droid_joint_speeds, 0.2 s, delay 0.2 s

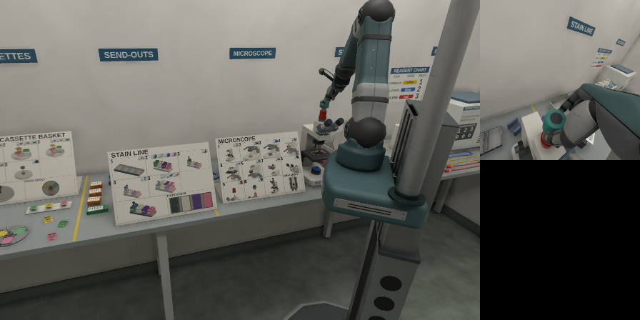R joints 77 15 115 5 38, 217 -548 413, 41 -13 -90, -29 -96 0, 25, tips 15 18 125, 14 70 126, 7 45 63. Torso joints 756. Base. Camera 134 967 796, 29 -86 -43, -94 -33 3

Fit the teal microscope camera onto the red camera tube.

[0.00, 0.04, 0.02, -0.06, 0.00, 0.90, 0.000, 0.000, 0.000, 0.000, 0.000, 0.000, 0.000, 0.000, 0.000, 0.000, 0.000, 0.000, 0.00]
